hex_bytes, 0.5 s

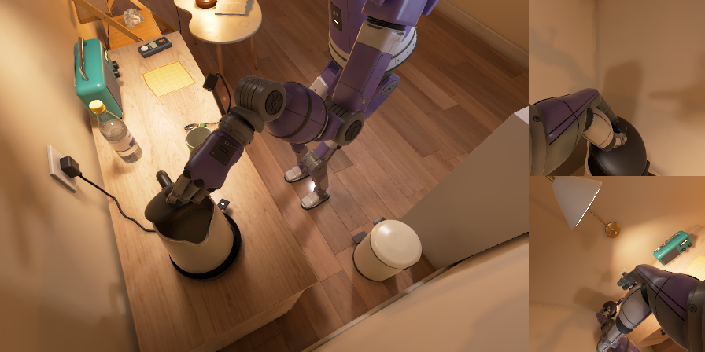R -80 96 658, 17 24 -96, -90 43 -5, 96, tips 15 -12 123, 21 106 124, 4 106 125, -13 107 122. L -161 430 224, -67 70 -25, 7 40 91, 6, tips 17 -33 124, 15 -62 125, 7 -45 66, -10 -42 58. Camera 702, -1 86 51, 100 1 0

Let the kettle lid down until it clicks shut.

8008008008008008000008008008008008008008008008008008008006C07E28BA544ACC579FFF800800800800800800800800800800800800
